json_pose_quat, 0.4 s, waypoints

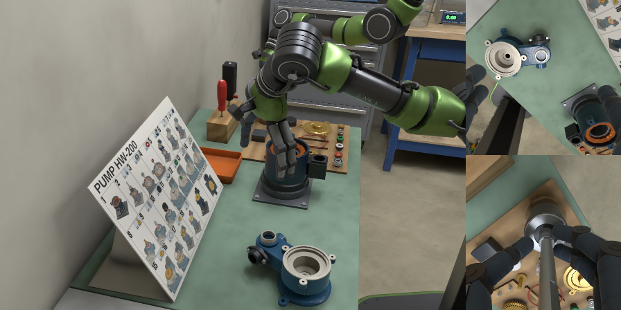R 489 -563 111, 0 0 -100, -76 -65 0, 19, tips 0 -19 145, 12 18 147, -12 17 147. L 618 122 280, 0 0 -100, 47 -89 0, 116, tips 0 67 146, 12 -66 147, -12 -66 147. Base. Camera 756 869 740, -9 -85 -52, -100 9 2
{"right": {"position": [0.489, -0.563, 0.111], "rotation": [0.002, -0.908, 0.418, -0.001], "gripper": 0.019, "thumb": [0.000, -0.019, 0.145], "index": [0.012, 0.018, 0.147], "middle": [-0.012, 0.017, 0.147]}, "left": {"position": [0.618, 0.122, 0.280], "rotation": [0.002, -0.971, -0.240, 0.002], "gripper": 0.116, "thumb": [0.000, 0.067, 0.146], "index": [0.012, -0.066, 0.147], "middle": [-0.012, -0.066, 0.147]}, "base": [0.000, 0.000, 0.000]}

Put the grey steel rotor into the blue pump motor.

{"right": {"position": [0.489, -0.563, 0.104], "rotation": [0.001, -0.908, 0.418, -0.003], "gripper": 0.006, "thumb": [0.000, -0.011, 0.145], "index": [0.012, 0.010, 0.147], "middle": [-0.012, 0.014, 0.147]}}
